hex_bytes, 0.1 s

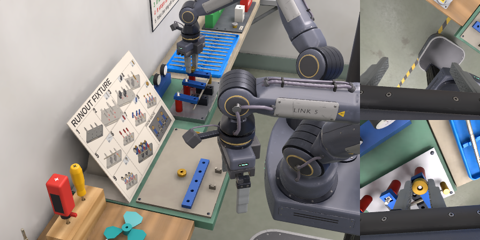R 8 875 1515, 0 100 0, 66 0 75, 27. L 83 665 667, 0 100 0, -15 0 99, 110. Base. Camera 1775, -2 59 80, 100 4 0

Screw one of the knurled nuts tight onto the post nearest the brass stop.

8008008007FE7FEAC0FFF800800800800800800000800800800
